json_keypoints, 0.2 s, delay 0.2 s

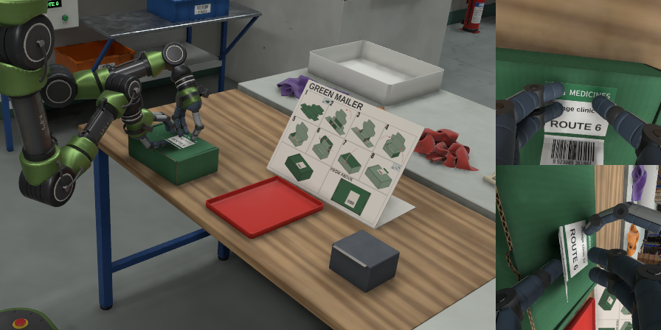R 573 -51 895, 84 7 -54, 54 5 84, 25, tips 0 -24 147, 12 18 146, -12 18 147. L 657 -46 876, 2 0 -100, 7 -100 0, 28, tips 0 23 145, 12 -23 146, -12 -22 146. Base. Camera -438 -1547 1748, 59 66 -46, 77 -64 7
{"right": {"points": [472.8, -60.0, 959.7, 561.3, -52.2, 876.0, 585.3, -50.0, 913.5], "thumb": [0.0, -23.9, 147.2], "index": [11.5, 17.8, 146.5], "middle": [-11.5, 17.6, 146.6]}, "left": {"points": [654.6, -46.0, 995.7, 658.7, -70.1, 875.8, 655.4, -22.4, 875.6], "thumb": [0.0, 22.6, 144.9], "index": [11.5, -22.5, 145.9], "middle": [-11.5, -22.2, 146.1]}, "base": [0.0, 0.0, 0.000]}

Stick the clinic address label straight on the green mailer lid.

{"right": {"points": [451.5, -61.1, 964.1, 544.3, -52.7, 887.2, 559.4, -51.3, 910.5], "thumb": [0.0, -15.9, 144.2], "index": [11.5, 17.7, 146.5], "middle": [-11.5, 16.9, 146.4]}, "left": {"points": [654.3, -45.6, 988.3, 658.2, -70.9, 868.2, 654.6, -19.3, 868.3], "thumb": [0.0, 25.4, 145.9], "index": [11.5, -22.9, 147.0], "middle": [-11.5, -22.8, 146.7]}}
